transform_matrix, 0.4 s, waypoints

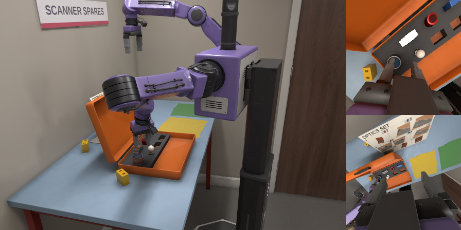R 581 -83 1295, 0 0 -100, 0 -100 0, 94. L 370 200 918, 20 -14 -97, -58 -82 0, 47. Base. Camera -248 1038 1453, 44 -82 -36, -88 -47 -2
right matrix: 1.000 0.000 -0.001 0.581 0.000 -1.000 0.000 -0.083 -0.001 0.000 -1.000 1.295; gripper: 0.094
left matrix: 0.791 -0.577 0.204 0.370 -0.560 -0.816 -0.140 0.200 0.247 -0.004 -0.969 0.918; gripper: 0.047
base: 0.000 0.000 0.000

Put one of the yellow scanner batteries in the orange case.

right matrix: 1.000 0.000 0.000 0.582 0.000 -1.000 0.000 -0.083 0.000 0.000 -1.000 1.295
left matrix: 0.908 -0.356 0.221 0.374 -0.346 -0.935 -0.082 0.341 0.236 -0.002 -0.972 0.905; gripper: 0.054
